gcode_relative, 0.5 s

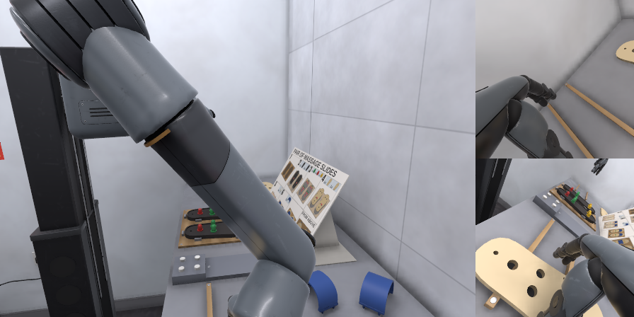R 271 -457 54, 1 5 -100, 13 99 5, 96, tips 17 -13 122, 29 106 124, 6 107 125, -13 40 67. L 360 404 173, 0 0 -100, -40 -92 -1, 96, tips 17 12 122, 29 -106 124, 6 -107 125, -13 -40 67. Base. Camera 174 -812 479, 26 94 -23, 96 -27 -3

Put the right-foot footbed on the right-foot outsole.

T1 G91 G1 X-0.8 Y2.4 Z-29.7
